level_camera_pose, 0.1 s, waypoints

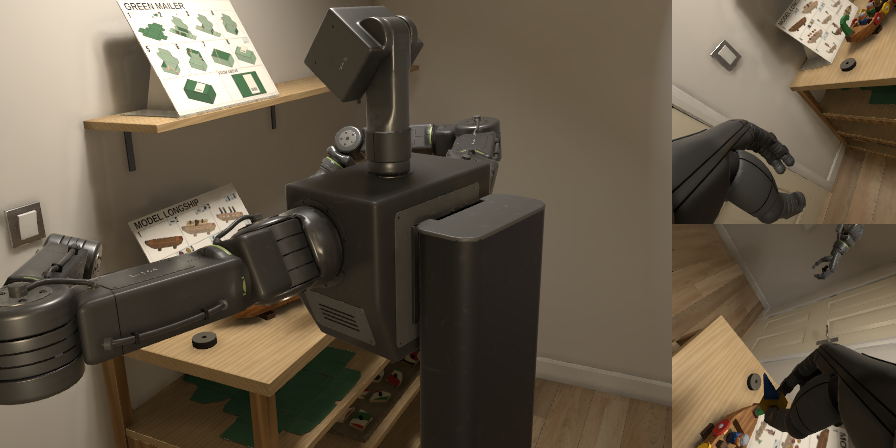R -84 451 1460, -34 90 27, -62 0 -79, 5, tips 14 27 105, 14 51 106, 5 38 54, -9 36 48, -18 35 44. L -411 479 920, 0 100 0, 51 0 -86, 27, tips 12 -19 104, 20 -59 105, 6 -59 105, -8 -34 55, -18 -33 50. Base. Camera 1574, -1 30 95, 100 4 0
R479613615466590527438500421005t500500500i500500500m500500500r500500500l500500500 L397620480500600500551500414027t500500500i500500500m500500500r500500500l500500500 B500500500

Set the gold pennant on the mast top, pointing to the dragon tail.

R479613615467591526438500421000t501508498i500492498r501498501l501499500 L397620481500600500551500414027l501500499 B499500500
